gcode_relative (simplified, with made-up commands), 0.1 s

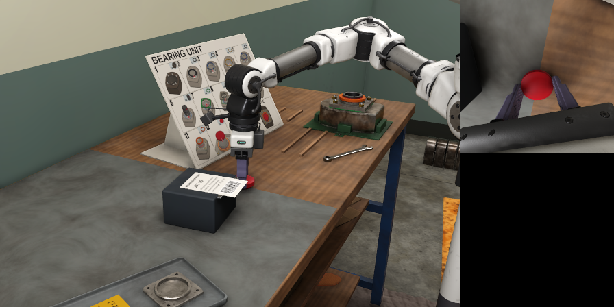R 561 347 871, 0 0 -100, 83 -55 0, 51. Base. Camera -357 868 1360, 82 -43 -38, -47 -88 0

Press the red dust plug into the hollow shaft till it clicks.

G91 G1 X1.3 Y-1.8 Z9.0 A0.0 B0.0 C0.0 S41.5
